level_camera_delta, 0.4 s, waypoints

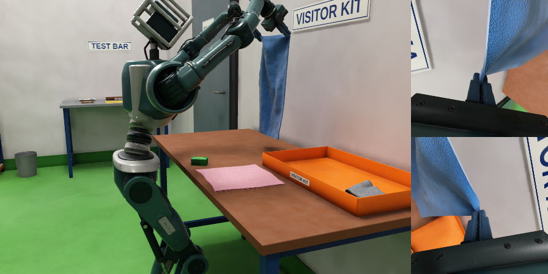R 364 -143 1589, 68 63 37, 65 -76 10, 2. L 284 -141 1832, 68 64 36, -66 75 -8, 3. Base. Camera 434, 0 20 98, 100 1 0

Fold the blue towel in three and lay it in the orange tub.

R500500500500500500498 L500500500500500500497 B500497500
